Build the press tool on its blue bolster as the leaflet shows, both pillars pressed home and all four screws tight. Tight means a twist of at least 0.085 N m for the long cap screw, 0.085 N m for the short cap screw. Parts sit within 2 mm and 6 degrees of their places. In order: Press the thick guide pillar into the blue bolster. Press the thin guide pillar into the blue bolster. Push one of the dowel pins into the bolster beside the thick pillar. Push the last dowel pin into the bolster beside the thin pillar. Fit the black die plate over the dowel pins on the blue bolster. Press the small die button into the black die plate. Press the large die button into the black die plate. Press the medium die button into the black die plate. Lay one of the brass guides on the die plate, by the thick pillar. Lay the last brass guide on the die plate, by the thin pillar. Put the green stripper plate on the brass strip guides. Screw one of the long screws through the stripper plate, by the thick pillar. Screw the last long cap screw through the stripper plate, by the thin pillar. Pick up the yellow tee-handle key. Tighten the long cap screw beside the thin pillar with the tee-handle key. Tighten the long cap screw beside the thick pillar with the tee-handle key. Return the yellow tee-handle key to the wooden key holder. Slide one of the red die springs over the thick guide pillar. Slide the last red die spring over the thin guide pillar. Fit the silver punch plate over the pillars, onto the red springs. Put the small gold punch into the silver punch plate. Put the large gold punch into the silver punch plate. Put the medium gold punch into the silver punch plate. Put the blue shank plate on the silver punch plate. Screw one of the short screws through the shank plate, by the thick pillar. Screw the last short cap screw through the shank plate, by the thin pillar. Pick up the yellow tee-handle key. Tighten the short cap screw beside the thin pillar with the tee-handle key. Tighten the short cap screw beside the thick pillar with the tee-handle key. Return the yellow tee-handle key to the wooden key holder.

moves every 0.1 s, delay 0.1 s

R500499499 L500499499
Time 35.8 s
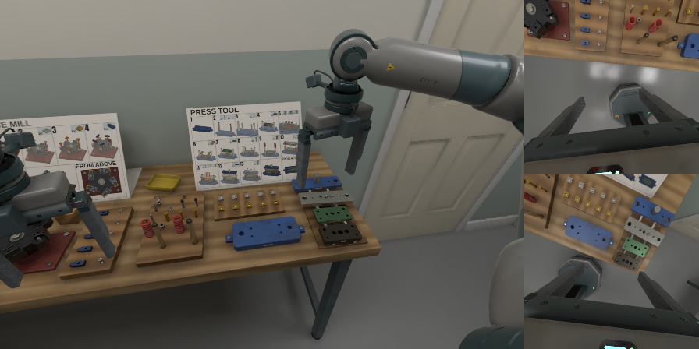C537 R534591362500600500592500539128e615537337 L411598309500600500592500539128e345541256

B502503499
B508512496
B516525491
B523536487
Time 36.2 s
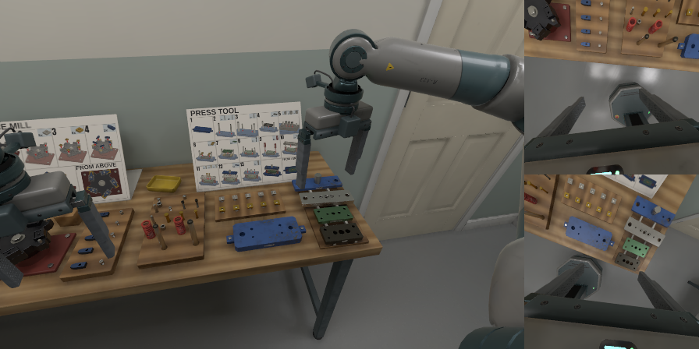C537 R533591362499600500592501539128e612537338 L410597309499600500592501539128e343542257

B528544485
B532549483
B533550482
B531548482
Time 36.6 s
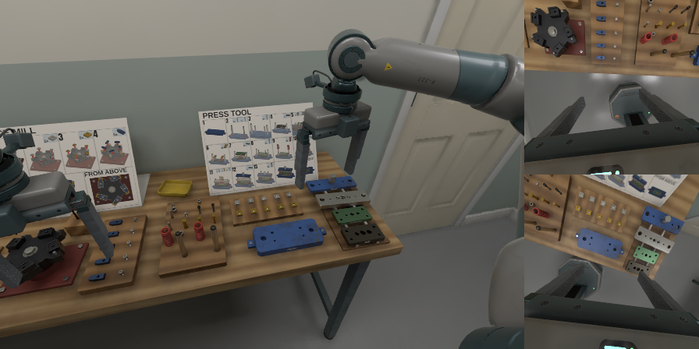C537 R534591362500600500592500539128e615537338 L411598309500600500592500539128e346542257

B528543484
B523535487
B516525491
B509514495
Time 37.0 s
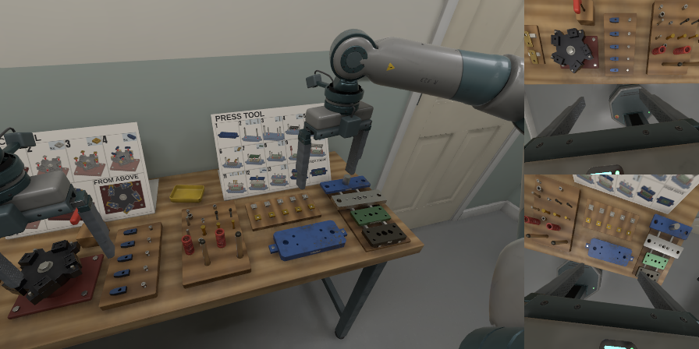C537 R535590362500600500592500539128e616537337 L412598309500600500592500539128e347541256

hold
hold
hold
hold
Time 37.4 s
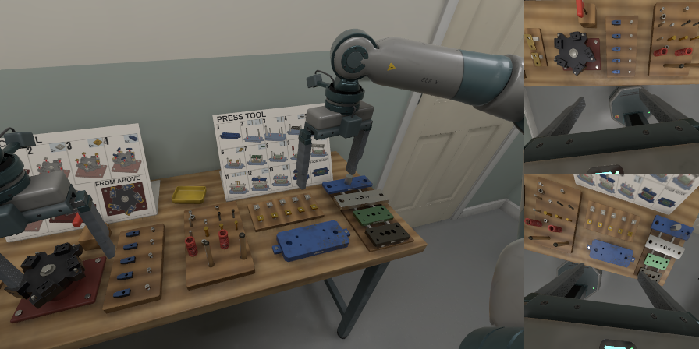C537 R534590362500600500592500539128e614537337 L411597309500600500592501539128e345541256

hold
hold
hold
hold
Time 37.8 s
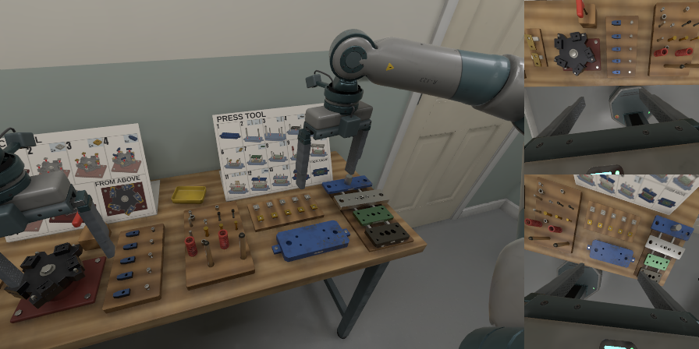C537 R534591362500600500592500539128e615537337 L411598309500600500592500539128e346541256

hold
hold
hold
R500494499 L497498496500499500500
R497490498500502500500 L494497493
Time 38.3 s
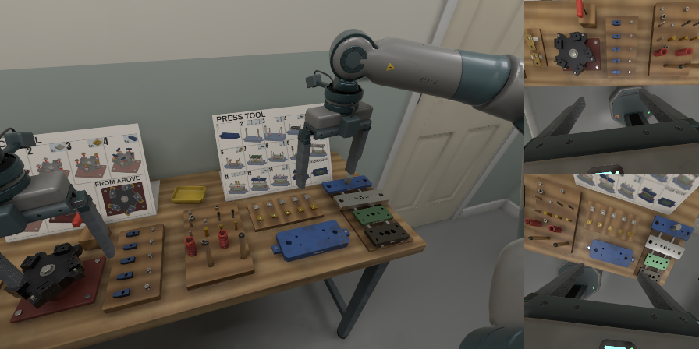C537 R534591362500600500592500539128e615537337 L411598309500600500592500539128e345541256

R484493494500515500500 L489494487500497500500
R469501489500530500500 L484492481500495500500
R456512485500542500500e464489521 L477489475500493500500
R449521483500548500460e459490523 L472487470500492500500
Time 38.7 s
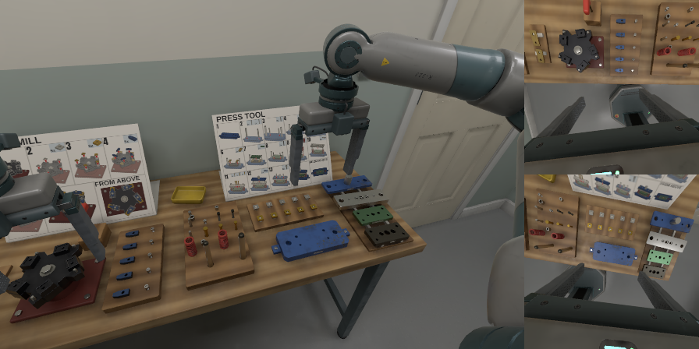C537 R527590360500600500599500517128e607534342 L407595304500600500590501543128e342541249

R447527482500551500460e455493524 L469485465500491500500
R448530482500552500460e452497524 L466483461500490500500
R448531482500551500460e450498523 L464481459500489500500
R449532483501551501460e448500521 L463481458500489500500
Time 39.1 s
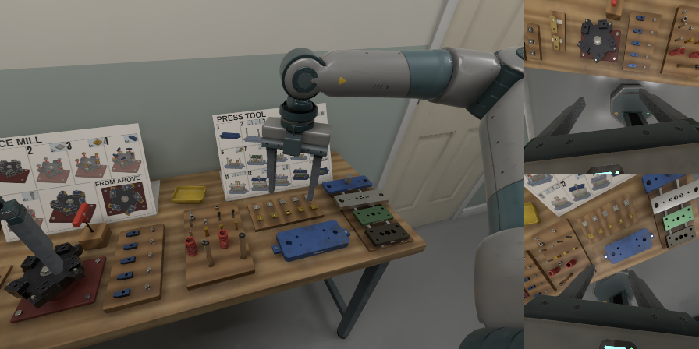C537 R509600354501600500589499455065e591532350 L395590292500600500584500554128e336540230

R450532484501550501482e447503519 L463481458499489500500
R453532485501547501500e449504516 L464482460499489500500
R462528487500538501500 L467483463499490500500
R472524490500529501500 L470485466499491500500
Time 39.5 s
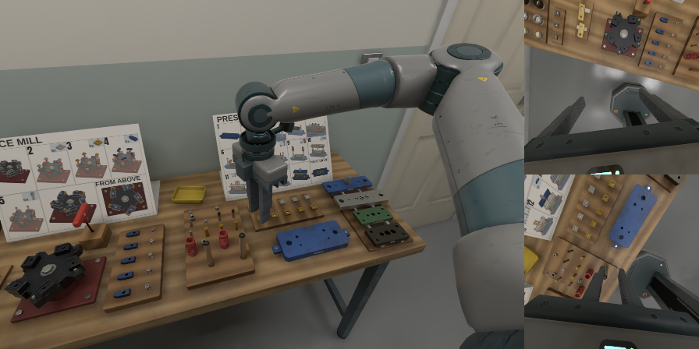C537 R491612349501600500548500412032e572532357 L382584277500600500576500565128e334542210

R484518494500518501500 L475486471500492501500
R492513497500511501500 L481488476500493501500
R497507498 L487491482
R500503499 L492494488499497500500
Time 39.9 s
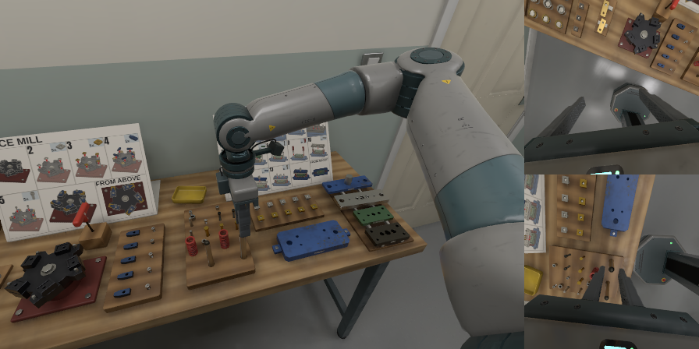C537 R485618347501600500526500404032e567535358 L373579267500600500569500572128e334544198

L496497494
hold
hold
hold
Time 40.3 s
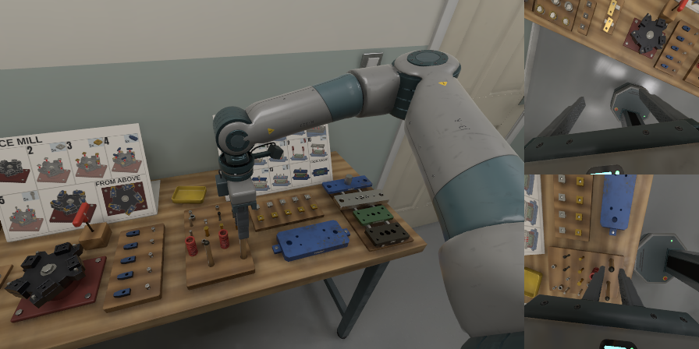C537 R484619347500600500526500403032e567535358 L371578265501600500568500573128e334544196

hold
hold
L502498499
R502498499 L503498499
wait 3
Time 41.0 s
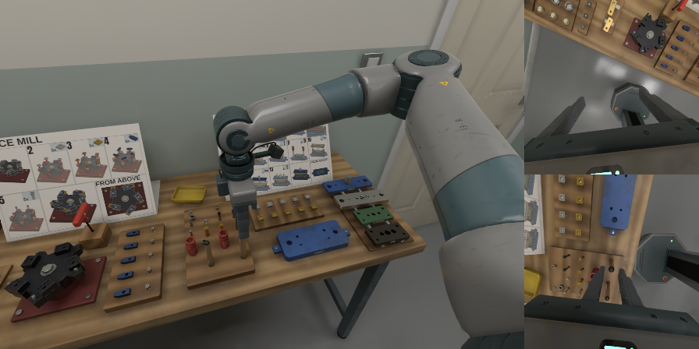C537 R485618346500600500526500403032e567535358 L371578265500600499568500573128e334544197

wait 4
R500503500
R499508500
R499516499
R500522499
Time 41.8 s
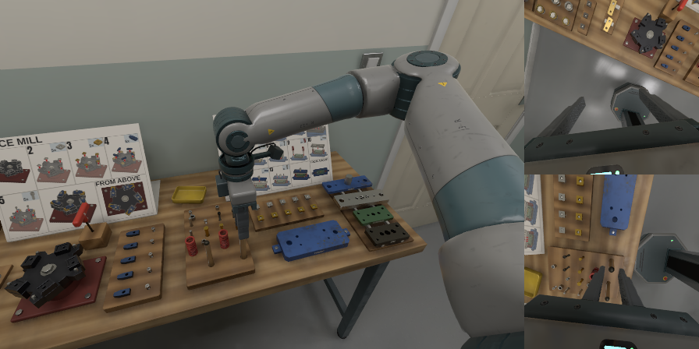C537 R484620347500600500526500403032e566536359 L371578265500600499568500573128e334544197

R501525499
R502524500
R502518499
R501511499
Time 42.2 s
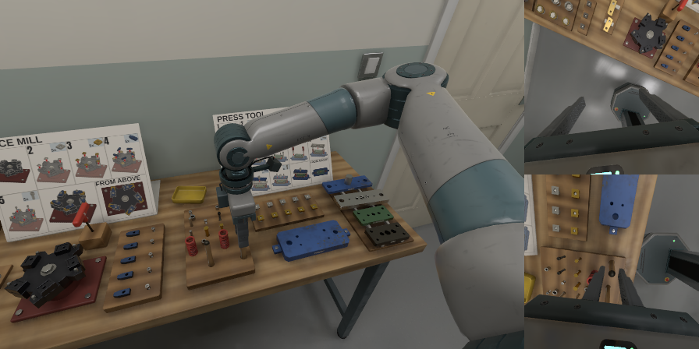C537 R484629347500600500526500403032e565542360 L371578265500600499568500573128e334544197

R501505499
hold
hold
R502499500500500500468
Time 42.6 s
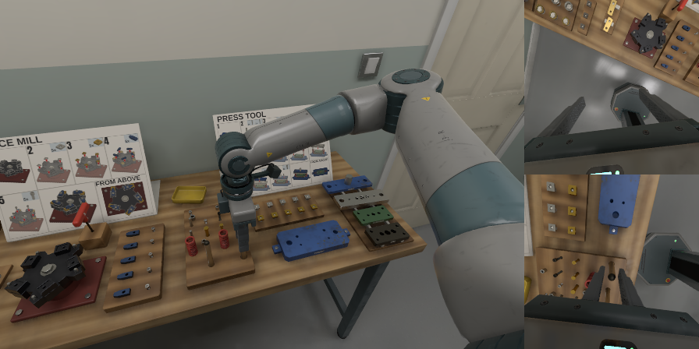C537 R484631346500600500526500403032e565543360 L371578265500600499568500573128e334544197

hold
hold
R501499499
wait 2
R501485499e499488498
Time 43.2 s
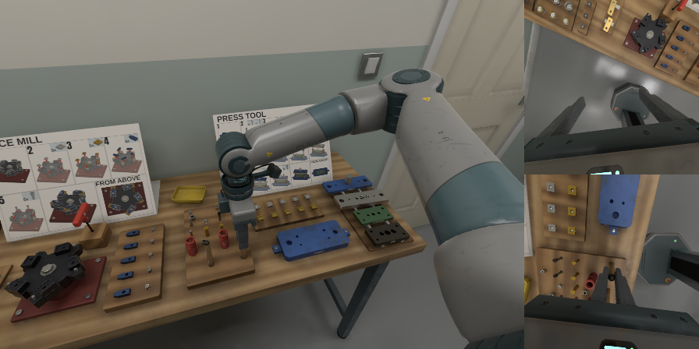C537 R484631346500600500526500403015e565543360 L371578265500600499568500573128e334544197

R504473500e506483497
R518467505e522483494
R535472511e539487490
R549482516
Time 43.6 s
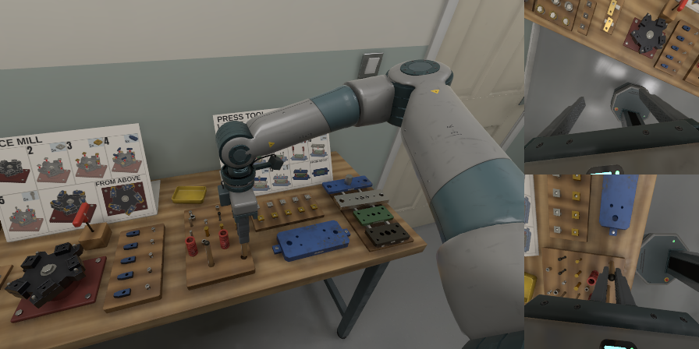C537 R488623348500600500526500404015e573537358 L371579265501600499568500573128e334544197

R555490518
R556496518
R553501517
R543506513
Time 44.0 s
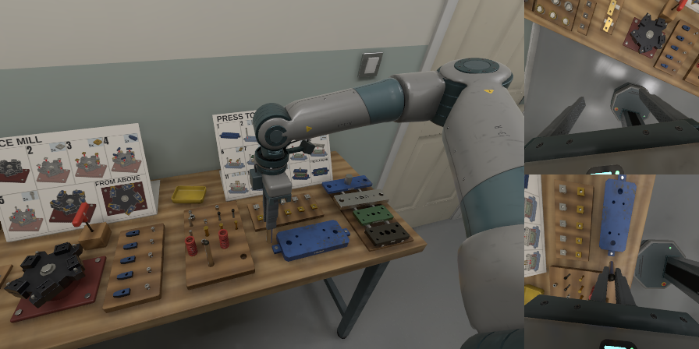C537 R506619354500600500526500403015e593539351 L371578265500600499568500573128e334544197

R531509509e526507489
R518511505
R508511502
R502508500
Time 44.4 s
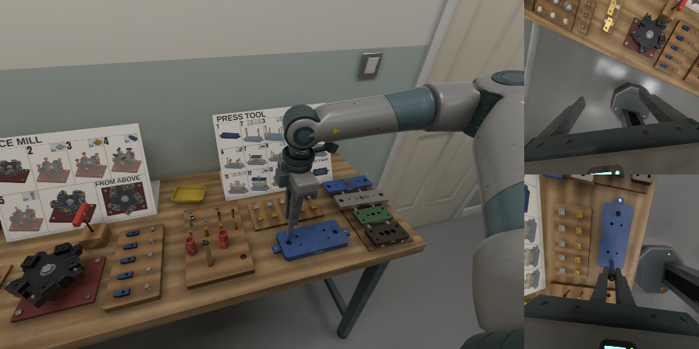C537 R517623358500600500526500403015e600541348 L371578265500600499568500573128e334544197

R500503499
hold
hold
hold
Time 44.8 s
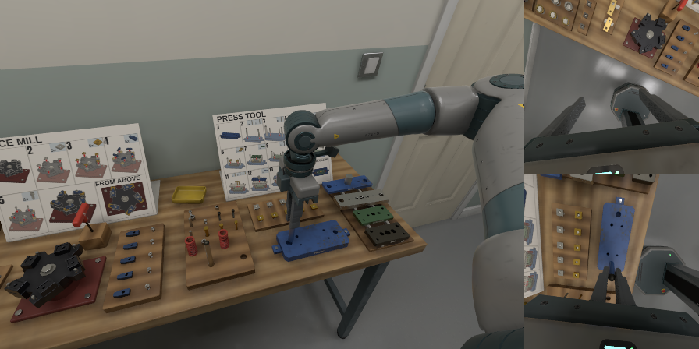C537 R517625358500600500526500403015e600542348 L371578265500600499568500573128e334544197

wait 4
R500500499
R499502499
R499504499
R499505499501500501500
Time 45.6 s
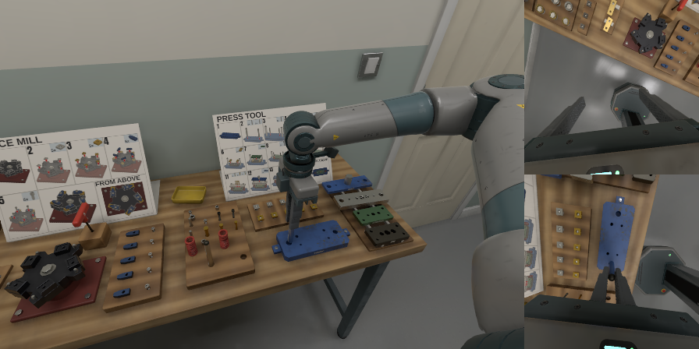C537 R516626358500600500526500403015e599542349 L371578265500600499568500573128e334544197

R499505499
R500505499
R500505499500500500500
R500505500
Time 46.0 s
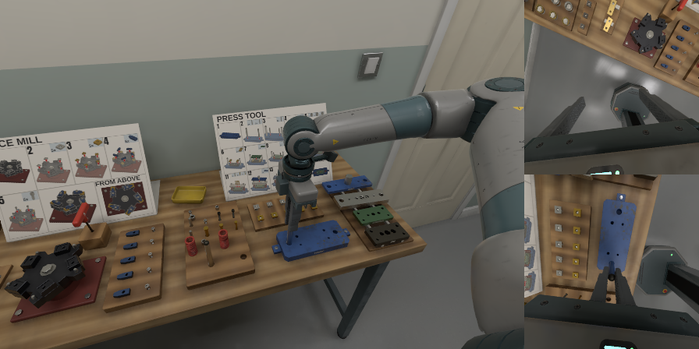C537 R516628357500600500526501403015e599544349 L371578265500600499568500573128e334544197

R500506500
R501506499
R501504499
R501502499
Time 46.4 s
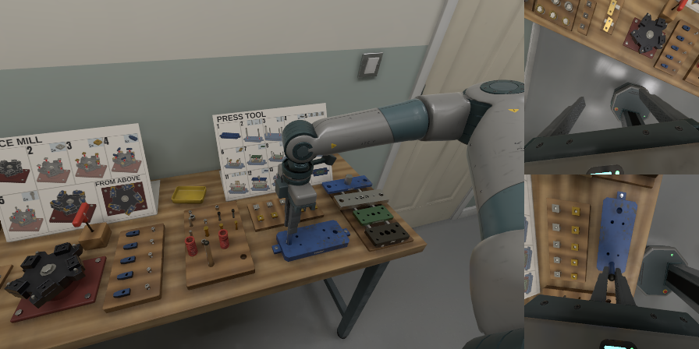C537 R516631358500600500526500403015e599545349 L371578265500600499568500573128e334544197

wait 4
R501501499
R501503499
R502505499
R502508499
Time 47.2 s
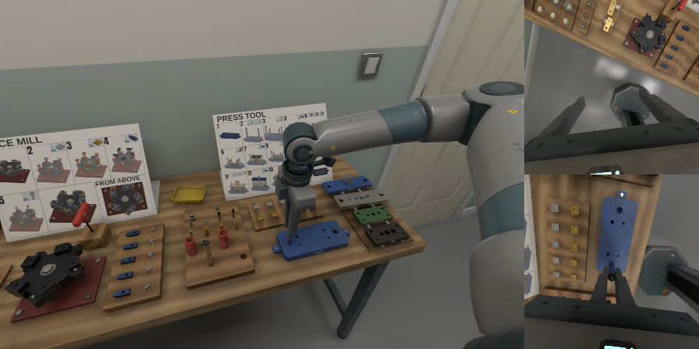C537 R516631358500600501526501403015e599545350 L371578265500600499568500573128e334544197

R503511499
R504514499
R504516499
R505515499
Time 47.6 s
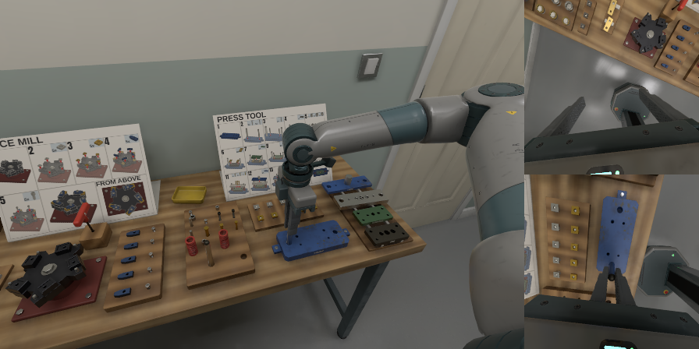C537 R516632358499600501526501404016e599546350 L371578266500600500568500573128e334544198

hold
hold
R503506499
R501501499500500499511
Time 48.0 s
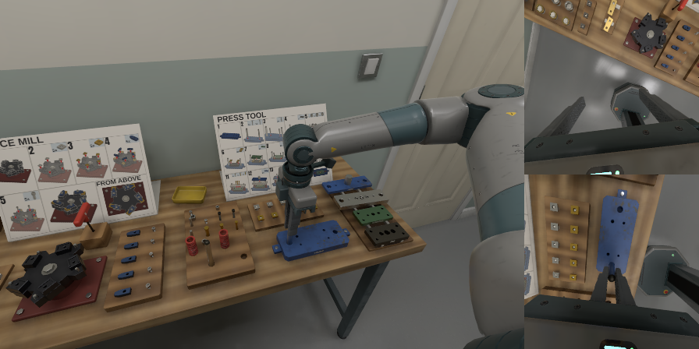C537 R516632358499600500526501404015e599546350 L371578266500600500568500573128e334544198

R501499499e495496502
hold
L501498498
R500496498
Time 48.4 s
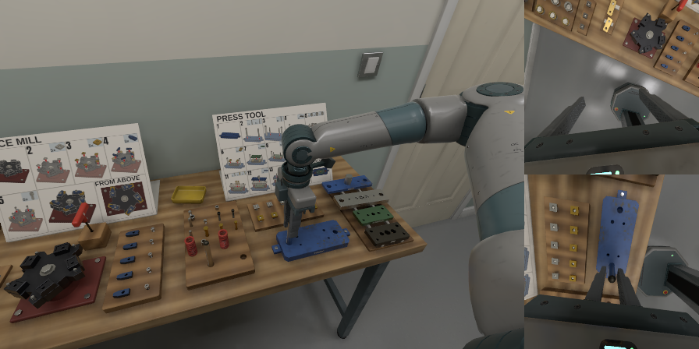C537 R516632357500600500526500404026e598545349 L371578265500600499568500573128e334544197

R500489499
R501479500
R501468500
R498462498
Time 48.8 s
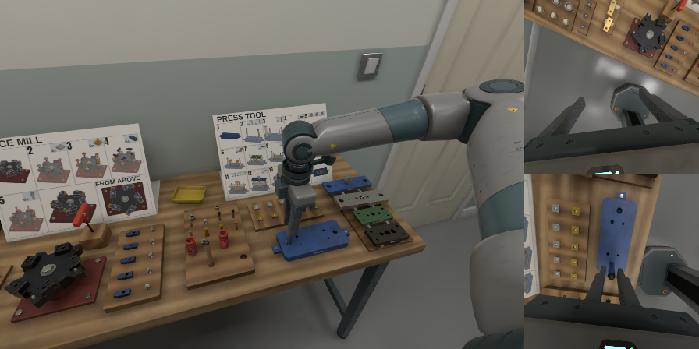C537 R516628357500600500526500404026e599543349 L371578265500600499568500573128e334544197

R480464493e483478505
R460471486e461478514
R444482482e444481520
R438491480500500500504e436487520
